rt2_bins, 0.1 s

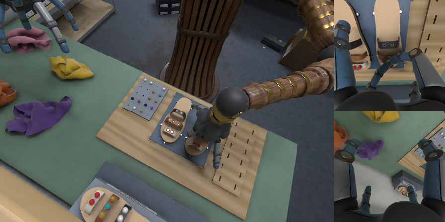R 555 -607 350, 28 1 -96, 47 87 14, 195, tips 0 -110 179, 109 0 179, 0 109 179, -109 0 179. L 730 -10 104, 0 0 -100, -38 93 0, 11, tips 0 15 162, 129 0 170, 0 -16 162, -136 0 166. Camera 945 -174 743, -42 0 -91, -13 99 6

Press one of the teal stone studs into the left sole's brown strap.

0 128 128 128 128 128 128 0 128 128 128 128 128 128 128 128 128 128 128 128 128 128 127 128 128 128 246 128 128 128 128 128 128 128 128 128 128 128 128
